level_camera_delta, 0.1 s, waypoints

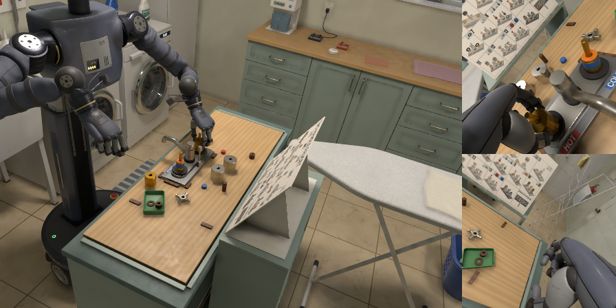R -262 650 849, 0 100 0, 88 0 -48, 21, tips 16 22 107, 17 71 108, 6 44 74, -10 40 66, -22 38 59. L -23 840 1233, 0 100 0, -71 0 70, 33, tips 17 -23 124, 23 -72 125, 5 -71 125, -10 -40 61, -21 -40 55. Base. Camera 1774, 7 58 81, 99 -12 0

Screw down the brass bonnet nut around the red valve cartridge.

R500500500500500500499i500500500m500500500r500500500l501500499 L502499499500517500484t502457481i498522493m500519492r500499496l500499497 B500500500
